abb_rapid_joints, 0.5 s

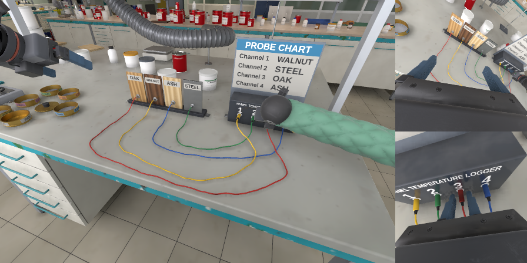R joints 78 34 -82 113 -147 85 79, 840 -42 958, 76 -2 -65, -3 -100 0, 26. L joints -7 71 51 142 74 -90 -128, 511 508 1213, 81 2 -59, 18 -96 22, 110. Torso joints 602. Camera 143 31 1376, 77 25 -59, 31 -95 0
T_ROB_R: MoveAbsJ [78.1,34.3,-81.9,112.6,-147.5,84.8,79.0], vmax, fine, tool0;
T_ROB_R: g_MoveTo 25.7;
T_ROB_L: MoveAbsJ [-7.0,71.0,50.7,141.6,74.2,-90.3,-128.2], vmax, fine, tool0;
T_ROB_L: g_MoveTo 110.0;
Set_torso [601.7];

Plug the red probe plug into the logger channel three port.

T_ROB_R: MoveAbsJ [81.5,35.4,-79.4,120.2,-143.0,92.0,80.8], vmax, fine, tool0;
T_ROB_R: g_MoveTo 50.7;
